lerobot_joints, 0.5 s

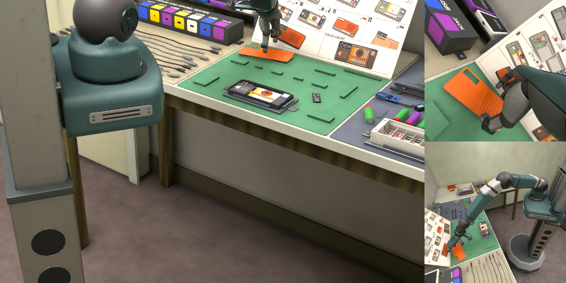R joints -42 66 66 10 -7, 591 492 36, 6 -5 -100, 67 74 0, 42, tips 15 7 118, 15 86 119, 6 44 74. Torso joints 694. Base. Camera -100 -1131 767, 26 82 -51, 95 -30 0
{"j1.pos": -42.0, "j2.pos": 66.3, "j3.pos": 66.5, "j4.pos": 10.1, "j5.pos": -7.4, "grip.pos": 44, "thumb_x.pos": 15.2, "thumb_y.pos": 7.3, "thumb_z.pos": 118.0, "index_x.pos": 15.2, "index_y.pos": 85.9, "index_z.pos": 118.8, "middle_x.pos": 6.3, "middle_y.pos": 43.6, "middle_z.pos": 74.4, "t1.pos": 694.2, "forward.pos": 0.0, "left.pos": 0.0, "turn_left.pos": 0.0}

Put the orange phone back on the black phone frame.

{"j1.pos": -43.0, "j2.pos": 69.1, "j3.pos": 64.4, "j4.pos": 9.5, "j5.pos": -7.0, "grip.pos": 44, "thumb_x.pos": 15.1, "thumb_y.pos": 7.2, "thumb_z.pos": 118.0, "index_x.pos": 15.2, "index_y.pos": 86.0, "index_z.pos": 118.8, "middle_x.pos": 6.3, "middle_y.pos": 42.9, "middle_z.pos": 73.9, "t1.pos": 694.2, "forward.pos": 0.0, "left.pos": 0.0, "turn_left.pos": 0.0}
